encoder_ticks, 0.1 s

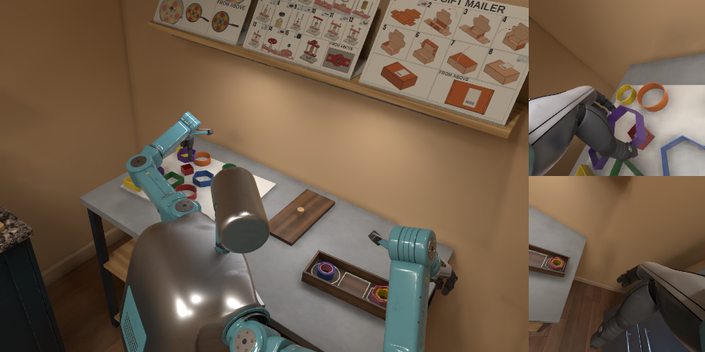R joints 145 63 -67 97 95 -115 35, 436 -363 390, 0 0 -100, 100 0 0, 96, tips 15 -12 123, 21 106 124, 4 106 125. L joints 110 106 -80 77 54 -83 56, 302 801 115, 0 1 -100, -5 -100 -1, 46, tips 15 -5 125, 15 -88 125, 7 -45 63. Torso joints 168. Base. Camera -190 -759 1110, 40 72 -56, 89 -45 6
3700,2769,1286,3153,3129,734,2448,96,15,-12,123,21,106,124,4,106,125,3294,3251,1140,2926,2663,1105,2687,46,15,-5,125,15,-88,125,7,-45,63,168,0,0,2048

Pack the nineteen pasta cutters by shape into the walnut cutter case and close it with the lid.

3700,2770,1286,3153,3129,734,2448,96,15,-12,123,21,106,124,4,106,125,3284,3263,1136,3061,2684,1077,2745,31,15,-15,125,15,-77,125,7,-45,63,168,0,0,2048
